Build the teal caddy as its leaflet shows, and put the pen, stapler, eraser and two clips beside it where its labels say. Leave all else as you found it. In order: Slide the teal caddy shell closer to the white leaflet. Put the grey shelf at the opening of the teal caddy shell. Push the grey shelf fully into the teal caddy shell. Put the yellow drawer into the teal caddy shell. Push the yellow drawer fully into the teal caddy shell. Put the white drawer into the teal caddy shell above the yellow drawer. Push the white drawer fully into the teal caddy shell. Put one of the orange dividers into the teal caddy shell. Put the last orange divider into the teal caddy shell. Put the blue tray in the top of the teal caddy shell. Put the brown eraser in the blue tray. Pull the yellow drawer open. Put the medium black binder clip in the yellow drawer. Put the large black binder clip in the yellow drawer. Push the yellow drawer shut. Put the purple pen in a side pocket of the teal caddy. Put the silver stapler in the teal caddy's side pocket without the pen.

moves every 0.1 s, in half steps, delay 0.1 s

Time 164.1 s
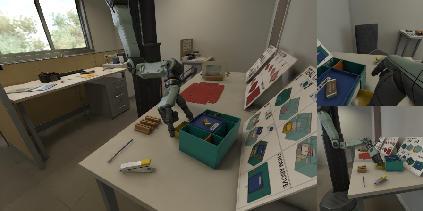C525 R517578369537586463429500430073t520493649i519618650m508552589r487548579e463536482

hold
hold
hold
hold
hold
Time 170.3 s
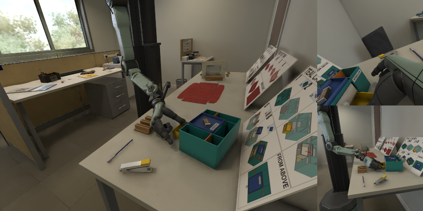C525 R512584367569545443436500423073t519493649i519618650m508552589r487548579e450541496

hold
hold
hold
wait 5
R493500504
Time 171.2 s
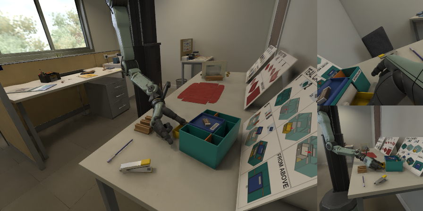C525 R512584367569545443436500423073t519493649i519618650m508552589r487548579e450541496

R485498509500498500500
R485494511
R487492509t500501500
R490490508t500502500
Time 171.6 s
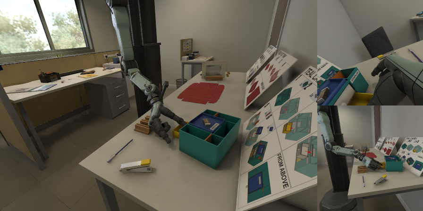C525 R510584369569545444437500422073t519493649i519618650m508552589r487548579e448541499

R492486508
R489488510
R489490512
R489492512
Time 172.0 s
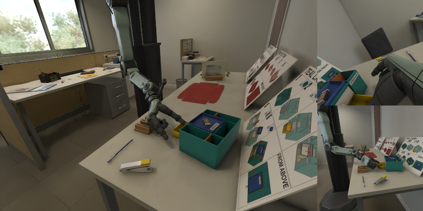C525 R508581371569545444437500422071t519495649i519618650m508552589r487548579e446541502

R489494512
R489496510
R492498506
R495500503
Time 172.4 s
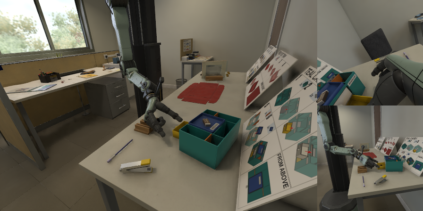C525 R505580373569545444437500422071t519495649i519618650m508552589r487548579e445541505

R500500500501500502500
R509500488504500507500
R516500475508500510500
R520502470511498513500
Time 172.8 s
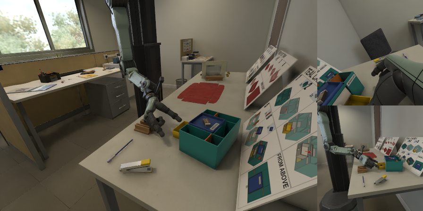C525 R507580371567550445437500422071t519495649i519618650m508552589r487548579e446541502

R519504472511498513500
R518504476509500513500
R516506479508502510500
R510508486506500508500
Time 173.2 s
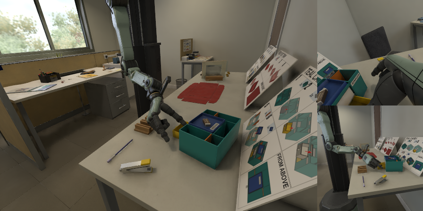C525 R510582366563559449437500422071t519495649i519618650m508552589r487548579e451540494

R504508491
R501508496501500502500
R500508500
R499506504503500503500
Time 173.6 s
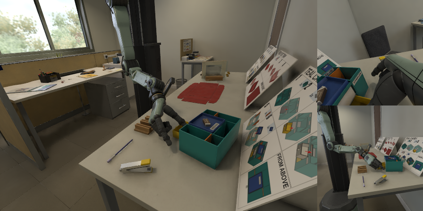C525 R511584364561562451437500422071t519495649i519618650m508552589r487548579e452540492

R497502503505500505500
R497498503504500507500
R497500503504500507500
R497500503506500508500
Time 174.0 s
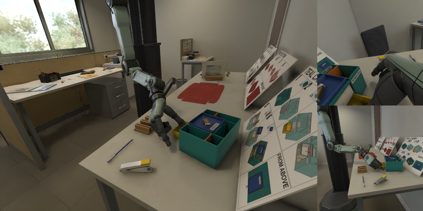C525 R510584365559566453437499422071t519495649i519618650m508552589r487548579e452540492

R497500503506500508500
R497500503507500506500
R497500503506500508500
R498498501506500508500
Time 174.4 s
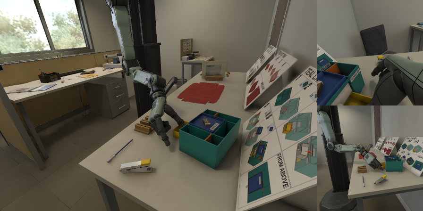C525 R510585366555571456437500422071t519495649i519618650m508552589r487548579e453540491

R498500501506500508500
R497500503506500508500
R497500503505500505500
R500498500503500503500
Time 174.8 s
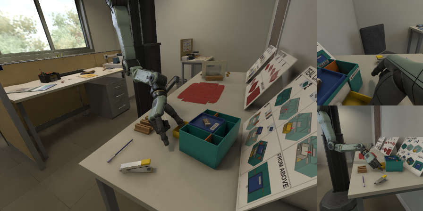C525 R509585367551576459437500422071t519495649i519618650m508552589r487548579e454539490

hold
R500500500
hold
hold
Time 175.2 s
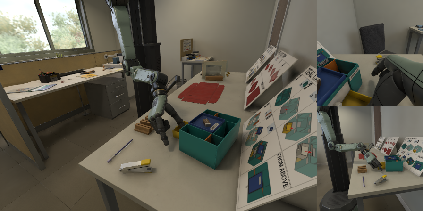C525 R509585367550577460437500422071t519495649i519618650m508552589r487548579e454539490

hold
R498480501t500503500i500497500
R493458504t500507500i500493500
R492444506t500509500i500491500
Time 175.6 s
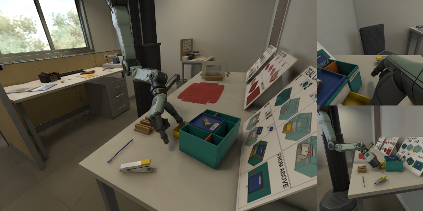C525 R508580367550577460437500422065t520498649i519614650m508552589r487548579e453539491

R490438506500500502500t500510500i500491500
R473434508502500507500t500509499i500490498
R450438510505500514500t500510494i500490492
R422450514509502521500t501511487i501490487
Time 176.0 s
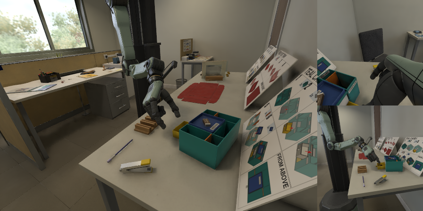C525 R502567369546580461437498422045t520511647i519599647m508552589r487548579e452540492

R399468516512504528500t501510484i502491484
R391476516513504532500t501506488i502492489
R389478516513504532500t501506492i502492494
R388478518515504532500t501505496i500497498
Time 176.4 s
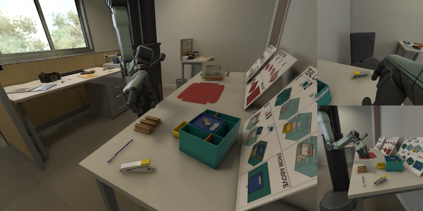C525 R478561373527591467436491423027t521523630i522587631m508552589r487548579e449540493

R388478518514504534500i501497500
R395480515513504532500i500496500
R403482515511504530500t500501500
R417484512510504525500t500504500i500498500
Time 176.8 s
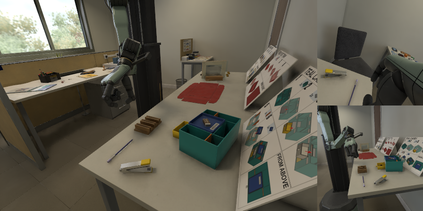C525 R452556377502597476437483424021t522527628i523582630m508552589r487548579e447540493

R430488509509504521500t500504500
R447492507506502516500t500501500i500498500
R463494507505502514500t501502500i501496499m500500497r500501498
R481496503t500501500i500501500m499500500r500500501
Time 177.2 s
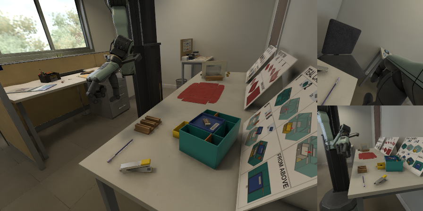C525 R442554379492598481438480424017t522530628i523580630m508552588r487548579e446540493

R494498500i500502500r500500501
Rm500500502
hold
hold
B500500502
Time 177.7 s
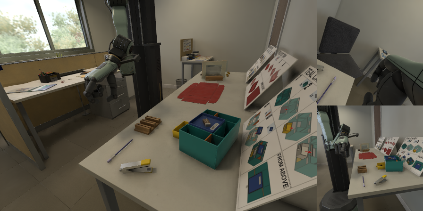C525 R441554379491598481438480424017t522531628i523582630m508552590r487548580e446540493

B501500507
B502500513
B502500519
B502500524
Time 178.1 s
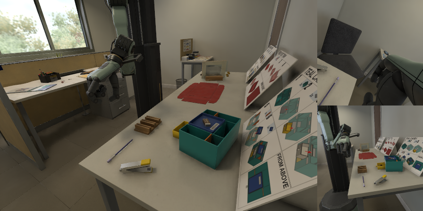C525 R446554378492598481441480422017t522531628i523582630m508552590r487548580e447540492

R502500500 B503500529
B503500533
R502500499500498500500 B504500538
B504500543
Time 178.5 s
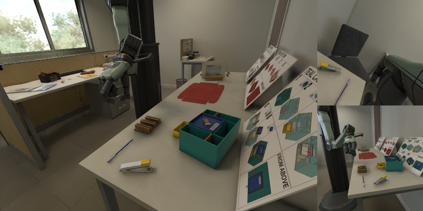C525 R462554377494598480451480415017t522531628i523582630m508552590r487548580e450540490

B505500547
B505500551
B506500554
B506500557
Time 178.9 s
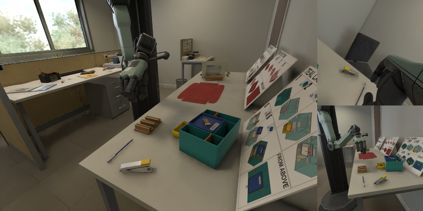C525 R485554378497598479465480409017t522531628i523582630m508552590r487548580e454540488

B506500560
B506500563
R501500502 B507500566
B507500567
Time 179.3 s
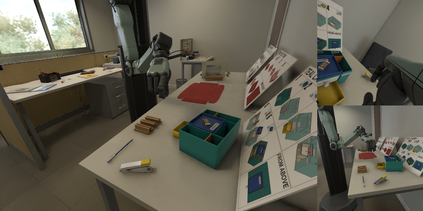C525 R508554383501598479481480404017t522531628i523582630m508552590r487548580e460540486

R500500500 B507500569
B507500569
B507501570
B507501571
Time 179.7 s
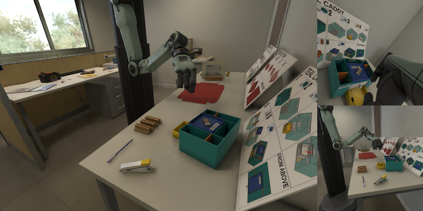C525 R535554395505598480502480402017t522531628i523582630m508552590r487548580e466540486

B507501570
B508500569
B508500568
B507500567
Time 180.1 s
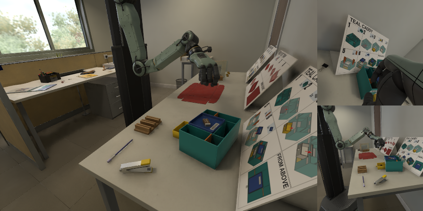C525 R562554415510598482525480405017t522531628i523582630m508552590r487548580e473540486

B506500565
B506500562
B506500560
B506500557
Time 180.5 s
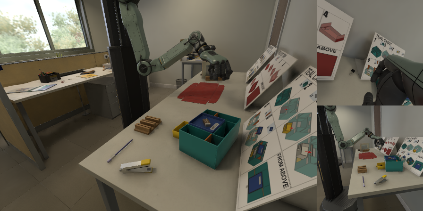C525 R578554432513598483540480411017t522531628i523582630m508552590r487548580e479540488

B506500553
B506500550
B505500546
B504500542
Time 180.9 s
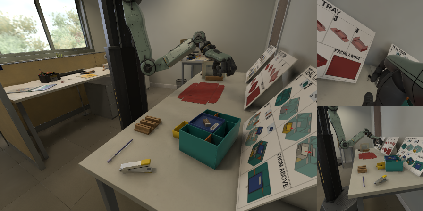C525 R590554450515598486553480418017t522531628i523582630m508552590r487548580e483540490

B504500537
B503500532
R499500498 B503500527
B502500522
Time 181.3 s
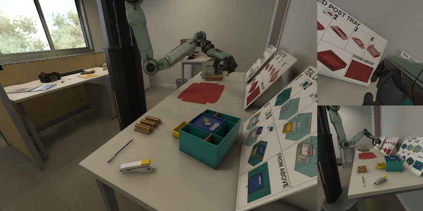C525 R596554464517598487562480424017t522531628i523582630m508552590r487548580e486540492

B502500517
R500500498 B501500511
B501500506
hold
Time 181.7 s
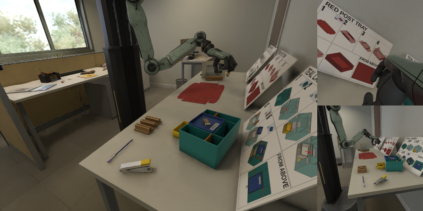C525 R598554468517598488564480426017t522531628i523582630m508552590r487548580e487540493

hold
hold
R500506475497500505500
R499512448493500513500
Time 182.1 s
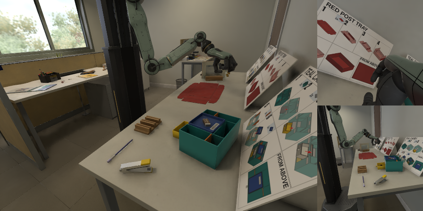C525 R597555464514598486565480427017t522531628i523582630m508552590r487548580e487540493

R499516428491500518500
R500518416489500520500
R499522403486500523500
R499526395485500525500
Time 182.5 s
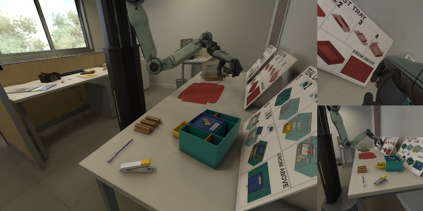C525 R597559447500598479568484428017t522531628i523582630m508552590r487548580e494539489

R499530390485502527500
R499530390483500527500
R500532391483500527500
R499536395484500525500
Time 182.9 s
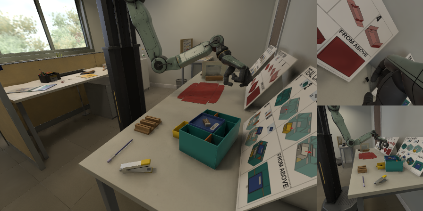C525 R595566419478592468570492429017t522531628i523582630m508552590r487548580e503536483

R498544403484500521500
R499550413487500519500
R499548430488500516500
R499542446491498512500
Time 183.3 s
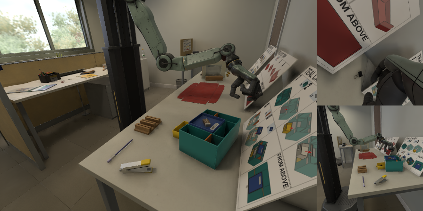C525 R594575403466585461570496429017t522531628i523582630m508552590r487548580e510532476

R500534461492498508500
R501526471494498507500
R500514485
R501504496498500500500
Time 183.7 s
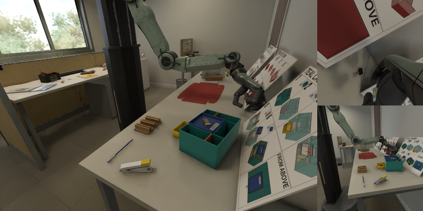C525 R594581396461582458571498430017t522531628i523582630m508552590r487548580e513530474

hold
hold
R511510488502500499500
R524522477503500497500
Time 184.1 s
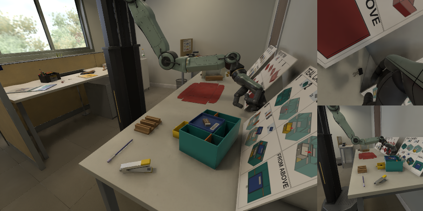C525 R596582394462582458571497430017t522531628i523582630m508552590r487548580e514529473

R532524473503500495500
R531526475505500495500
R529524474505498495500
R527522476503498495500
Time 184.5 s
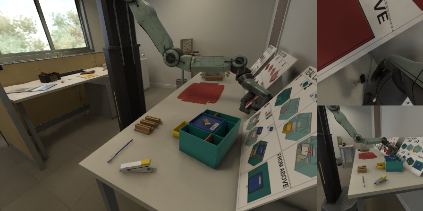C525 R602588389464585461571498430017t522531628i523582630m508552590r487548580e522524468

R516522484
R507522489501500496500
R500522494
R499516496
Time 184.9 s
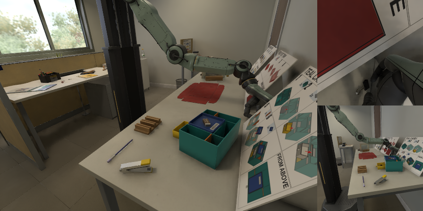C525 R604593387466586462571497430017t522531628i523582630m508552590r487548580e525521465

R499510498
hold
hold
hold
R496500507
